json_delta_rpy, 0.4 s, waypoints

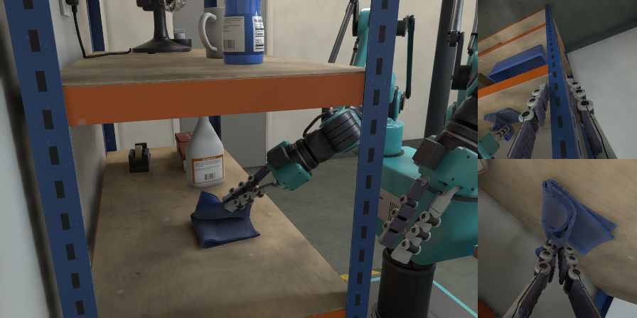R 650 215 867, 75 -31 -58, -2 87 -49, 4. L 471 495 895, 46 -8 -88, 17 98 0, 30. Camera 834 921 1192, -26 -92 -31, -96 27 -2

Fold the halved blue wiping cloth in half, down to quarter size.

{"right": {"position": {"x": -0.9, "y": 11.8, "z": -16.1}, "rotation": {"roll": -3.4, "pitch": -0.1, "yaw": 0.1}, "grip": 0.02}, "left": {"position": {"x": 0.0, "y": -0.3, "z": 0.1}}}
